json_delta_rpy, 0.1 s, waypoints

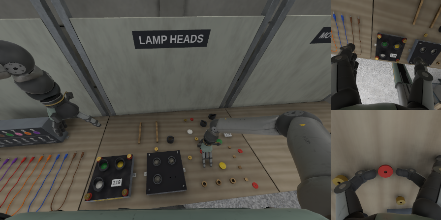R 468 -274 0, -1 0 -100, -99 -11 1, 39, tips 0 -29 128, 23 101 130, 0 28 130, -23 101 131. L 425 381 391, -1 0 -100, 17 -98 0, 126, tips 0 76 145, 23 -74 147, 0 -74 147, -23 -74 147. Base. Camera 135 0 802, 69 -1 -73, -1 -100 0

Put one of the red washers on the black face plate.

{"right": {"position": {"x": -0.4, "y": 0.3, "z": -1.2}, "rotation": {"roll": 0.0, "pitch": -0.2, "yaw": -0.6}, "grip": 0.26, "thumb": {"thumb_x": 0.0, "thumb_y": 4.6, "thumb_z": 0.9}, "index": {"index_x": 0.0, "index_y": 1.4, "index_z": -1.6}, "middle": {"middle_x": 0.0, "middle_y": -4.2, "middle_z": 0.9}, "ring": {"ring_x": 0.0, "ring_y": 1.8, "ring_z": -1.7}}, "left": {"position": {"x": 0.4, "y": -0.3, "z": -0.1}}, "base": {"forward": 0.1, "left": 0.0, "turn_left": 0.0}}
